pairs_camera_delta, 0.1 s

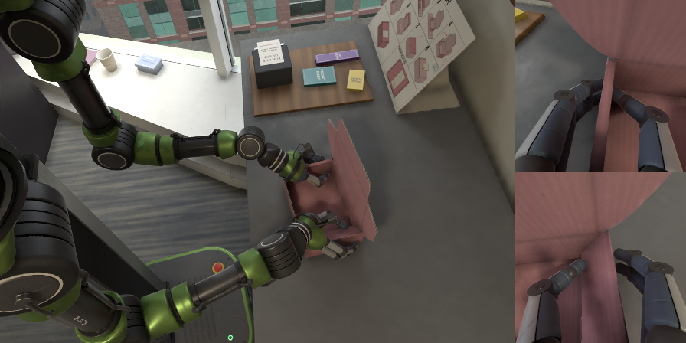R 220 160 995, 83 19 52, 17 80 -57, 40, tips 0 -29 145, 12 28 147, -12 28 147. L 185 -12 1129, 80 1 61, 33 83 -45, 4, tips 0 21 144, 12 0 146, -12 1 145. Base. Camera 1789, -11 -53 -84

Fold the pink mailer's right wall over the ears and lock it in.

R: position x=+1 y=+1 z=+1 rotation rx=-0.3 ry=+0.4 rz=+0.1 thumb thumb_x=+0 thumb_y=+0 thumb_z=+1 index index_x=+0 index_y=+0 index_z=+0 middle middle_x=+0 middle_y=+0 middle_z=+0 | L: position x=+1 y=+6 z=+8 rotation rx=+1.2 ry=+2.6 rz=-1.2 grip=-4 thumb thumb_x=+0 thumb_y=-20 thumb_z=-8 index index_x=+0 index_y=+15 index_z=-8 middle middle_x=+0 middle_y=+13 middle_z=-7 | base forward=+0 left=+0 turn_left=+0.0
